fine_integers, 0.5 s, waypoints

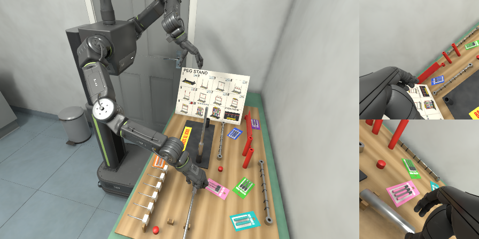R 611 -501 69, 0 0 -100, 100 -4 0, 36, tips 12 15 104, 20 63 105, 6 63 105, -9 34 55, -18 33 50. L 493 -81 386, 0 0 -100, -100 0 0, 81, tips 13 10 103, 18 -89 104, 3 -90 105, -11 -90 102, -24 -88 86. Base. Camera 614 -930 706, -15 78 -60, 98 21 4
61069,-50086,6925,22643,21744,-26,3556,1237,1498,10422,1951,6320,10530,556,6307,10543,-864,3413,5534,-1817,3274,4996,49340,-8090,38595,22216,-22203,-47,8060,1266,1033,10331,1774,-8905,10425,333,-8955,10524,-1054,-9010,10210,-2364,-8789,8573,0,0,0

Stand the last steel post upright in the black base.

61078,-50079,3787,22644,21747,-30,3027,1293,1769,10482,2050,6133,10529,555,6149,10492,-860,3389,5594,-1794,3271,5004,49330,-8097,38597,22218,-22197,-26,8060,1266,1033,10331,1774,-8905,10425,333,-8955,10524,-1054,-9010,10210,-2364,-8789,8573,0,0,0
